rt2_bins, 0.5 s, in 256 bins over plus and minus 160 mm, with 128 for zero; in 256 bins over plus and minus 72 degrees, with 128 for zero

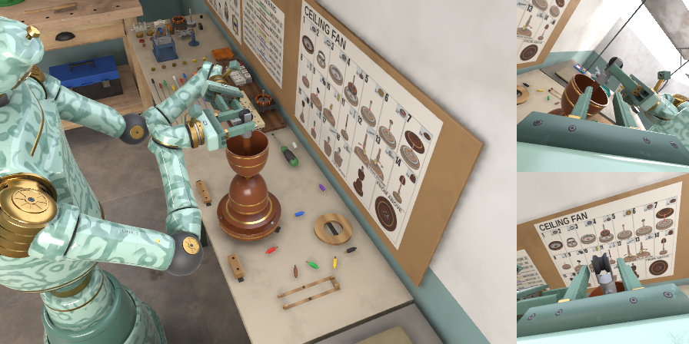R 554 -3 405, 100 5 0, 5 -100 -1, 50. L 554 91 365, 1 -100 1, -88 0 48, 38. Base. Camera 250 -867 1103, 26 67 -70, 93 -37 -1

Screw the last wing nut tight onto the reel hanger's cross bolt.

0 90 126 128 128 128 128 139 128 149 127 128 128 128 167 128 128 128
